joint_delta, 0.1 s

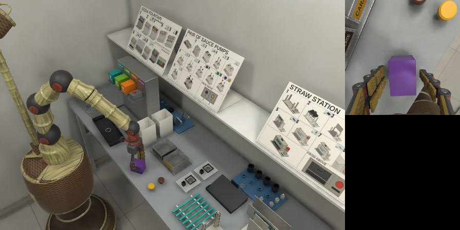R joints 46 3 35 99 -1 43 14, 377 -366 59, 1 -2 -100, -87 -50 0, 75. Torso joints 151. Base. Camera -141 -1387 1398, 46 60 -65, 79 -62 -2

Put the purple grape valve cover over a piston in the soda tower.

R500500501501500498500473 B500500500
